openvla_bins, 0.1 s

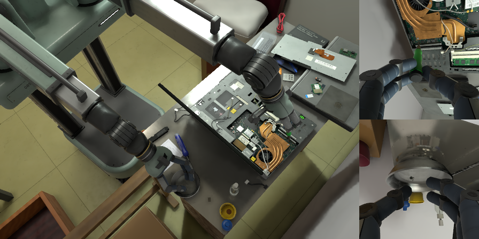R 16 189 802, 68 62 39, 50 -78 38, 20, tips 0 -19 146, 12 18 147, -12 18 147. L 303 5 757, 52 45 72, -37 -64 67, 6, tips 0 11 145, 12 -12 146, -12 -13 146. Camera 828, -10 -48 -87

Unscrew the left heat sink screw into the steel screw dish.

128 128 128 128 128 128 40 128 128 128 128 128 128 128 128 128 129 127 128 139 150 158 0 128 128 128 128 128 128 128 128 128
